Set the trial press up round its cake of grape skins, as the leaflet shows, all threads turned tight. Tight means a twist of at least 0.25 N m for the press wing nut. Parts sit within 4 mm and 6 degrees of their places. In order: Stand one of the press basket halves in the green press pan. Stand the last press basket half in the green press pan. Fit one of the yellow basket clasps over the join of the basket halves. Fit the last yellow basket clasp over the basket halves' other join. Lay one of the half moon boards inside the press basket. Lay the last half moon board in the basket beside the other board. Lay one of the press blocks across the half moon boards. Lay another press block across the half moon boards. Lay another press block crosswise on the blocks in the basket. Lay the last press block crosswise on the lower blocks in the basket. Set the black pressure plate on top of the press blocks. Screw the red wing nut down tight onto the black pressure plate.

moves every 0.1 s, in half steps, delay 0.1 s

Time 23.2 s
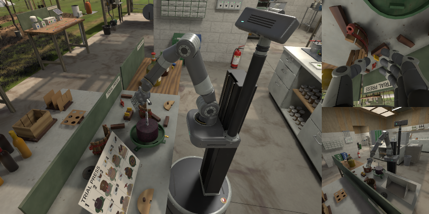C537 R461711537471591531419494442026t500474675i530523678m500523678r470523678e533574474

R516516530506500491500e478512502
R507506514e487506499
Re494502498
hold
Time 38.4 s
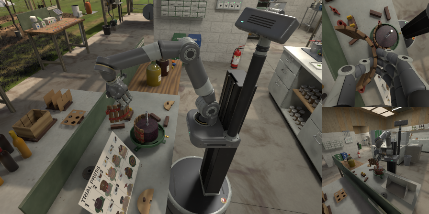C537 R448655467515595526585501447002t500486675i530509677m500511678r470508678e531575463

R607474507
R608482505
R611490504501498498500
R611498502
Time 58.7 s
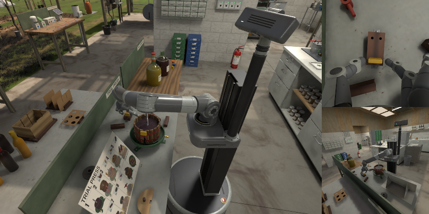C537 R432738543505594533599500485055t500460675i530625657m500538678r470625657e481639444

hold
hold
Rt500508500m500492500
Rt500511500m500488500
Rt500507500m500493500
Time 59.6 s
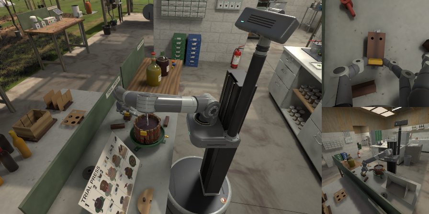C537 R432739543505594533599500485036t500468676i530622659m500528678r470622659e481639444

R500468500t500515496i500492506m500480493r500492506
R503450499i500492505r500492506
R505440498t500514496i500492505m500479493r500492505
R516434493i500492505r500492505
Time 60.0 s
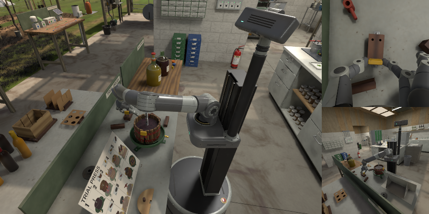C537 R432733543505594533599500485034t500470675i530612667m500527677r470613666e483636443

R533432481i500492505r500492505
R551432469i500492505r500492505
R562434463i500491504r500492504
R568438459501502498500e550452445
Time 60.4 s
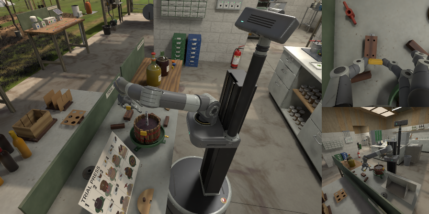C537 R439718539504594533599501485034t500470675i530602673m500527677r470603673e489624438

R571440457i500495502r500495502e555454444
R573444454e558456446
R573448452e564456448
R575454448
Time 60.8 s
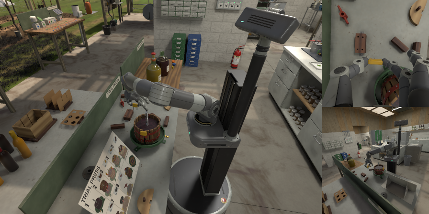C537 R454705530504594533599501485034t500470675i530595676m500527677r470596676e502613426

R575458446
R574468444
R573482441
R564494448
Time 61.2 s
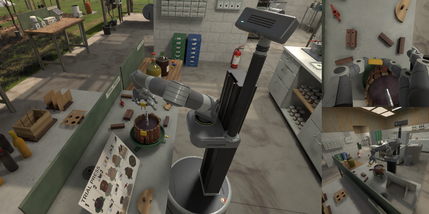C537 R471696518504594533599501485034t500470675i530594676m500527677r470596676e518605414

R547502463
R527506481
hold
R503500499
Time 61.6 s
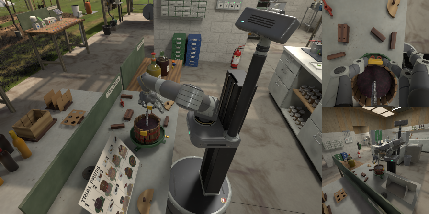C537 R482696510504594534599501484034t500470675i530594676m500527677r470596676e529604406

hold
hold
R499516502500502500500
R499532502
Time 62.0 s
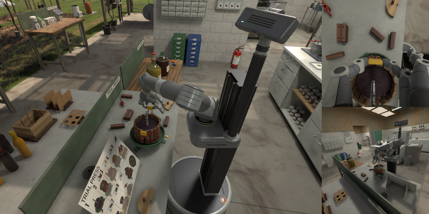C537 R482696509505594533599500484034t500470675i530594676m500527677r470596676e529604406

R499538502
R499536497
R501534498500500500500
R500530500
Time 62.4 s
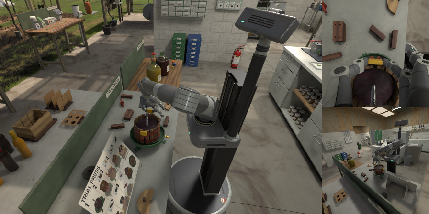C537 R482704509506594533599500483034t500470675i530594676m500527677r470596676e526607406

R500518500
hold
hold
hold
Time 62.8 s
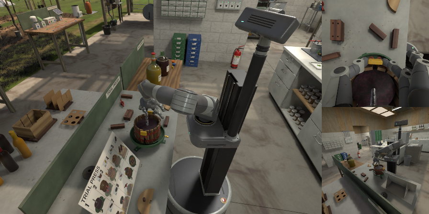C537 R482707509506594533599500483034t500470675i530594676m500527677r470596676e524609405

Rt500510497m500484495
R500498500t500504499m500495499
Rt500499500m500501500
R500496500t500498500m500502500
R500478500t500496500m500502500
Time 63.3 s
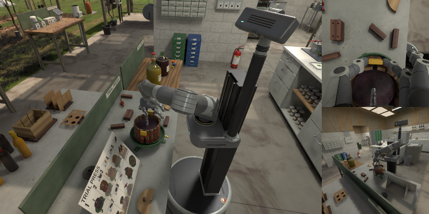C537 R482707509506594533599500483038t500469675i530594676m500529678r470596676e524609405

R501460503t500496500m500503500
R503462514497494503500t500492500i500514493m500507500r500514493e517462522
R503476529493486506500t500494500i500520489r500517491
R510494556492472510500m500505500r500516490e501436567
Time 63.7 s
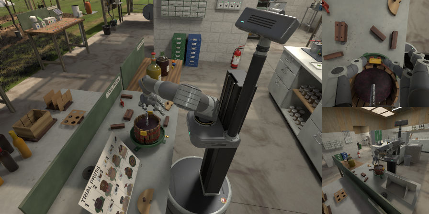C537 R482700511503595532599501487049t500463675i530602673m500534678r470603672e527604407

R515508575491460511500i500515490r500514490e489436586
R518516585495458513500i500512491r500512490e492430607
R520520585502458512500i500508493r500509493e499434614
R524524581506458507500i500504497r500505496e499444614
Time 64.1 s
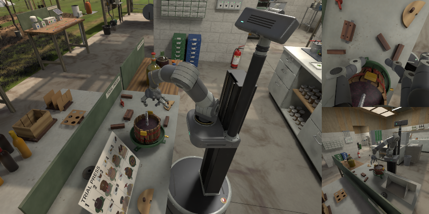C537 R485702527487596525598509515054t500460675i530622659m500538678r470621660e526590426

R524526579509460504500i500504496e495462604
R525526577513462501500i500504497e487478592
R527526578515462495500e475494578
R531528577516462491500e461510570
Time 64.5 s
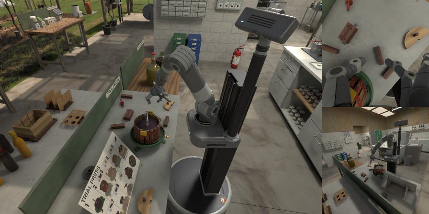C537 R490708545478594526589509545054t500460675i530625656m500538678r470624657e524581450

R535532579515460489500r500500499e450524566
R539534580514460486500e440536564
R543534582513460484500r500502498e447536573
R547536577509458482500e467528588
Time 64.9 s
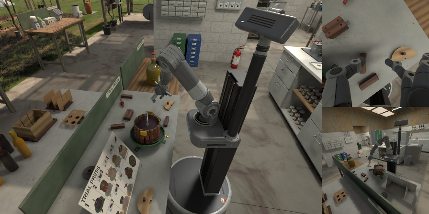C537 R498715562478593529571495570054t500460675i530624658m500538678r470621661e513586465

R550536574505458483500e481524596
R554536569500458485500e475536594
R558536564495458485500e476544596
R561540563490456487500e485550608
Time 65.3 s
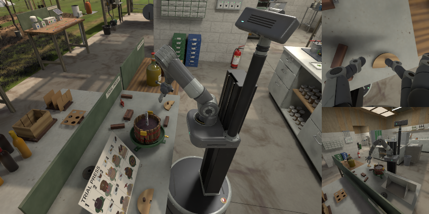C537 R509723578481595524543486589054t500460675i530624658m500538678r470623659e507592485

R567544564483452493500e486568621
R560542554482456497500e495570614
R542534541485468500500e514550594
R523520524490482503500
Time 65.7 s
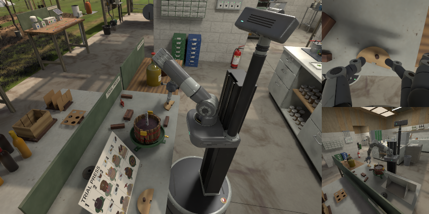C537 R522733591480598506511496599054t500460675i530624658m500538678r470623659e504606510

R510508508495492502500
R502500501
hold
hold
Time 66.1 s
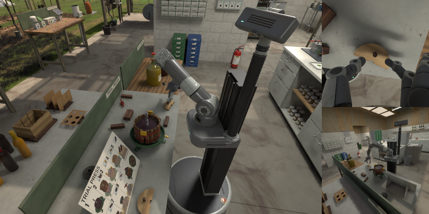C537 R524734593479598501505500600054t500460675i530624658m500538678r470623659e507609519

R496510500t500507500m500492500r500502498
R494520500t500511500m500488500
R492526499501500498500t500500501m500499500
R491528501503500499500t500507499i500499501m500489497r500500499
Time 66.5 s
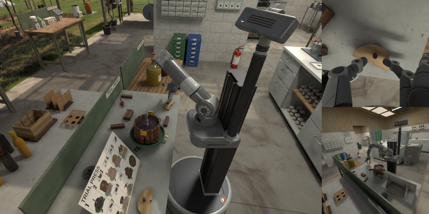C537 R523737593479598501505500600040t500467675i530624658m500530678r470622659e506610519

R491530501t500503500i500501499m500496500r500502498
R494530500t500505500
R496524500t500503500i500501499m500497500
R498516499t500512497i500498502m500483494r500501499
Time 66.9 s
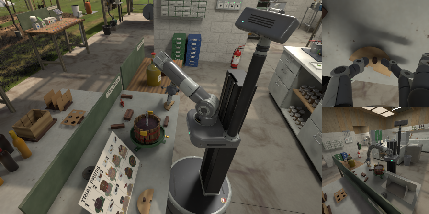C537 R521744593480598502505499600033t500470675i530623658m500526678r470621661e504614521

R498508499t500502500i500501499m500497500r500504497
Rt500499501i500503497m500506502r500505496
Ri500503497r500504496
Rt500497501i500503497
